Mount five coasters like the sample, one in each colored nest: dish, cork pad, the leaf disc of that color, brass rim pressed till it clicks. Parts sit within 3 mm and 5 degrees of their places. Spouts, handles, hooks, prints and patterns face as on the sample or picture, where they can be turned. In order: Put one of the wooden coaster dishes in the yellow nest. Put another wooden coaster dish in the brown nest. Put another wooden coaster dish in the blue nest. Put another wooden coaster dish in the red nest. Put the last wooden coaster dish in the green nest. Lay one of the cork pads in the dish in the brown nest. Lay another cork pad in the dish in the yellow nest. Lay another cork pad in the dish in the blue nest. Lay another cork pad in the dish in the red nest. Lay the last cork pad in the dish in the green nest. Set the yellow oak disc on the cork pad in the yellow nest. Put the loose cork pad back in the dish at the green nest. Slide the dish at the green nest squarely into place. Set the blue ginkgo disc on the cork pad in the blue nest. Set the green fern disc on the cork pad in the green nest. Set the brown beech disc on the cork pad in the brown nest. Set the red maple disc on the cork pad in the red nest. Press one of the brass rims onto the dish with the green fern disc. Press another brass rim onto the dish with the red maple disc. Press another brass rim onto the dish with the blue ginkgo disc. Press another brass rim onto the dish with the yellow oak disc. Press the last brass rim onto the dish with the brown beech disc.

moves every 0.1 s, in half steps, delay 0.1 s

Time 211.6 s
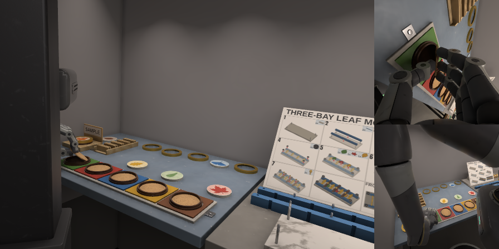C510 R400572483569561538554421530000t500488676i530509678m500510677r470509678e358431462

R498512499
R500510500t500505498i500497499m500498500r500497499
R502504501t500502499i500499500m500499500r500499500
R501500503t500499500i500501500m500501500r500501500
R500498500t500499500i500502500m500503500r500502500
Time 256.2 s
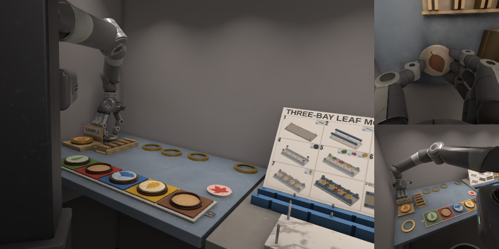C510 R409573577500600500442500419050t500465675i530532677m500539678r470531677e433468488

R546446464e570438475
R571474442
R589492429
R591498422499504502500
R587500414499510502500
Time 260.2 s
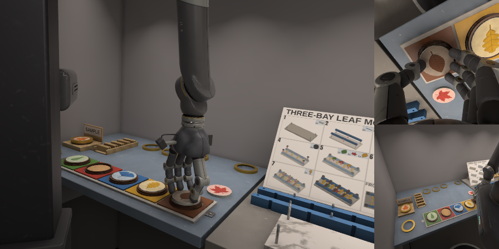C510 R507575420500600500449500586050t500465675i530532677m500539678r470531677e486411403

R500506500
R500502500
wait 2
R500500500t500511497i500497500m500491499r500498500
R500498500t500503499i500502500m500495499r500503500
R500496500t500495500i500507501m500501500r500509501
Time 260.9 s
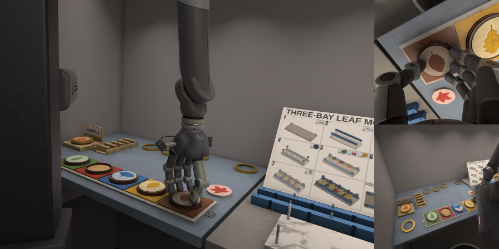C510 R507576420500600500449500586050t500465675i530533677m500539678r470531677e487411403

R500492500t500491501i500508501m500502500r500510501
R503482502500502500500t500490501
R512474511500504500500t500494500
R534478532500512500500t500498500
R559488556500522500500i500501500
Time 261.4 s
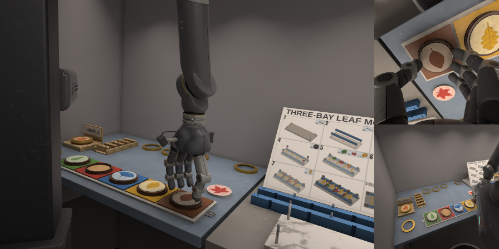C510 R509571422500600500451500587060t500457676i530540678m500540678r470540678e485409401

R577496576500530500500
R584502583500534500500
R574510576500530500500
R559520559501522498500
R537530535501514498500
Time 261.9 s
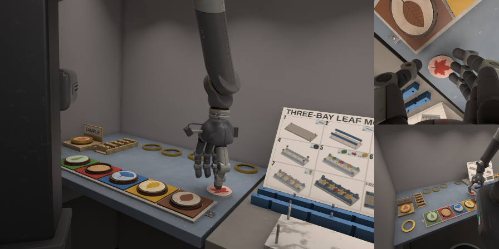C510 R529572442499600499477500597060t500457676i530541678m500541678r470541678e491419410

R515532513
R503520502
hold
hold
hold
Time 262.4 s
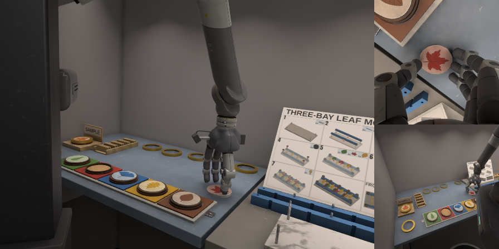C510 R533577445500600500481500598060t500457676i530541678m500541678r470541678e494424412

hold
hold
R500506500
R500514500t500504500i500496500m500496500r500497500
R499514502i500498500m500498500r500498500
R500510500t500503500i500497500m500497500r500497500
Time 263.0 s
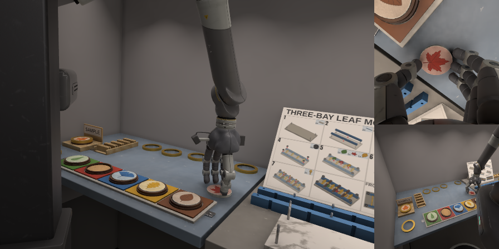C510 R533579445500600500481500598058t500458676i530539678m500539678r470539678e494425413

Rt500510500i500490500m500490500r500490500
R498504499t500503500i500498500m500498500r500498500
Rt500510498i500495499m500494499r500496499
Rt500515496i500494498m500490498r500494498
Rt500516495i500492498m500489498
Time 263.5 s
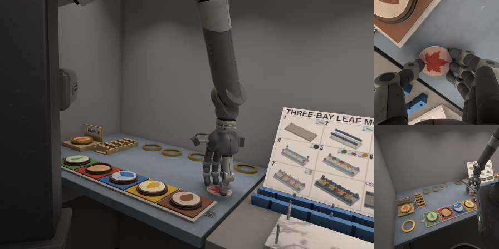C510 R533580445500600500481500598051t500463676i530533678m500537678r470534678e494425413

R498502499t500515496
R497490501
R494474501500502500500
R481454504500506500500
R460446509500510500500
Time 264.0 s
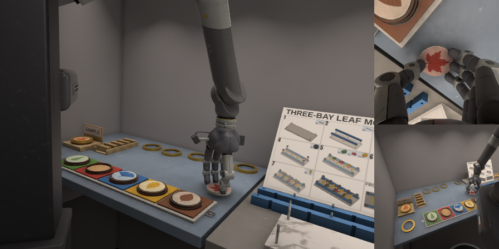C510 R532576445500600500483500598050t500465675i530531677m500538678r470530677e492420412

R428462517500516500500
R403484522497522501500
R391496526497526501500
R388500526500528500500
R387500525502528501500
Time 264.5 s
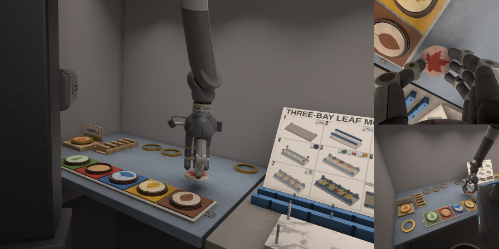C510 R509569451501600500502500600050t500465675i530531677m500538678r470531677e478409424

R387498525499526502500
R387500525499526502500
R387500525499528502500
R390500524499528502500
R388500526500526500500
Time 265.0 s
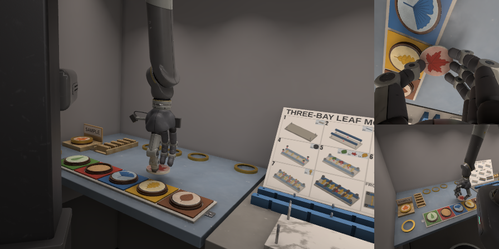C510 R477569458500600500529500596050t500465675i530531677m500538678r470531677e460404441

R387500525500526500500
R387500525499528502500
R387500525501528503500
R391500523502526501500
R403500522500522500500
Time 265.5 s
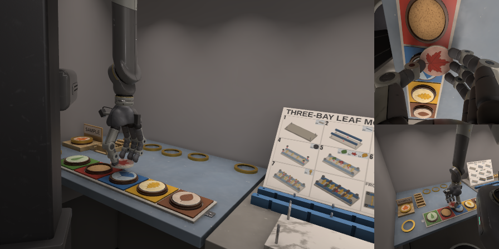C510 R446569465500600500553500585050t500465675i530531677m500538678r470531677e438402454

R420502519500518500500
R449512511499512502500
R478520504501506503500
hold
R500504500
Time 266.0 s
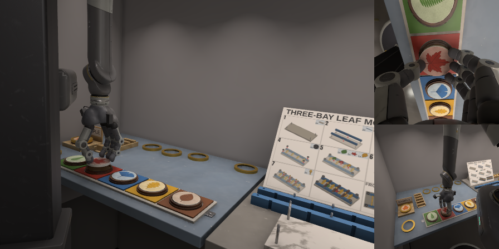C510 R431572469500600500563500577050t500465675i530531677m500538678r470531677e429404460

R498500499
hold
hold
R503502499
R502506497
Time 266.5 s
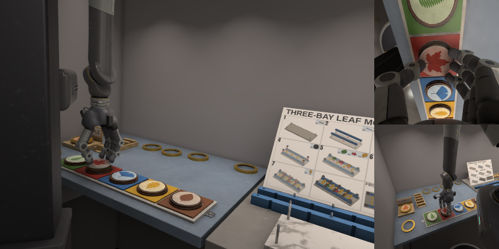C510 R431572469499600500563500577050t500465675i530531677m500538678r470531677e430405460

R501512498
R500514500
R500514500499500497500
R500512500
R500506500500500500500
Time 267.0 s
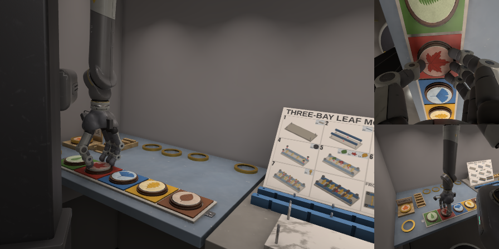C510 R431576468500600500563500578050t500465675i530531677m500538678r470531677e430408463

hold
hold
hold
R500500500i500496499
R500498500t500509498i500499500m500492499r500500501
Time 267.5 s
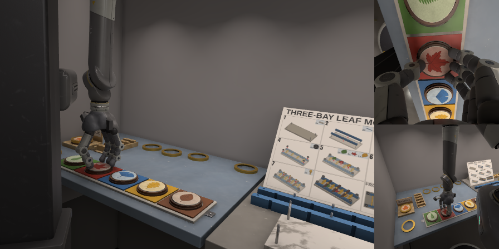C510 R431576469500600500563500578050t500465675i530531677m500538678r470530677e430408463

R500496500t500500499i500505501m500498500r500506501
R500494500t500495501i500507501m500500499r500507501
R501484503t500485500i500515500m500509499r500515500
R503476509t500482500i500515500m500512499r500514500
R514478533t500487500i500511500m500510500r500511500
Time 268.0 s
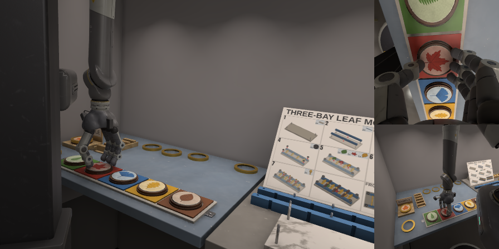C510 R431573469500600500563500577061t500458676i530541678m500542678r470541678e429405460

R525486560t500494500
R534494586
R540498599
R542500606
R542500606
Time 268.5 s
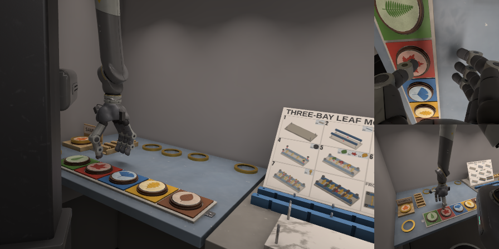C510 R440570490500600499563500577077t500449676i530549678m500549678r470549678e429408463

R542500606
R542500606
R542500606
R542500606
R542500606
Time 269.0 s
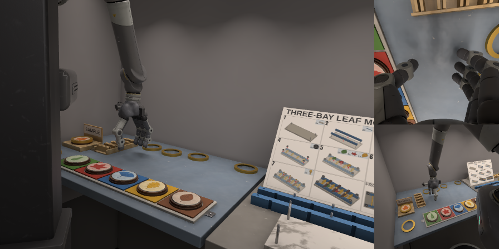C510 R452570519500600499563501578077t500449676i530549678m500549678r470549678e431420472

R542500606
R544500607
R543502601
R535512584
R524522564
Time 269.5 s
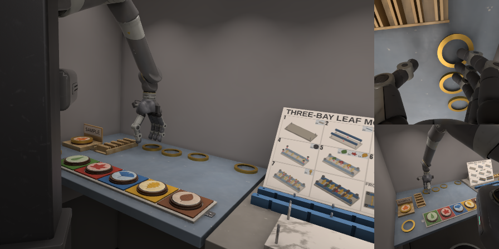C510 R464571548500600499563501577077t500449676i530549678m500549678r470549678e436439481

R511528537
R504528515
R501516503
R500504500
hold
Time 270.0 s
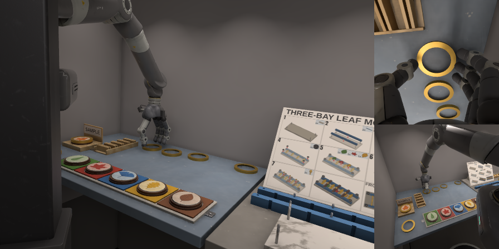C510 R466577554500600499563501578077t500449676i530549678m500549678r470549678e437447483

hold
R500506500
R500512500t500504500i500496500m500496500r500496500
R500514500t500505500i500498500m500498500r500498500
R500510500t500503500i500497500m500497500r500497500
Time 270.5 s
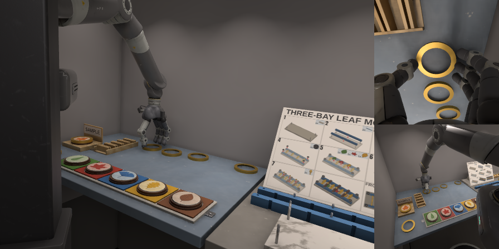C510 R466579555500600500563500578075t500450676i530548678m500548678r470547678e437448483

Rt500510500i500490500m500490500r500490500
Rt500504500i500498500m500498500r500498500
R500504500t500512498i500494499m500493499r500494499
Rt500519496i500491498m500488498r500491498
Rt500521496i500489499m500487499r500490499
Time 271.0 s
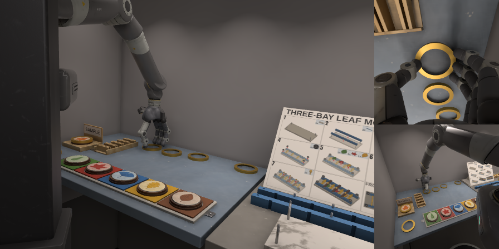C510 R466579555500600500563500577065t500457675i530541678m500545677r470541677e437448484

R500502500i500492499
R500486500
R499468497
R493442493r500491498e498450484
R482430481
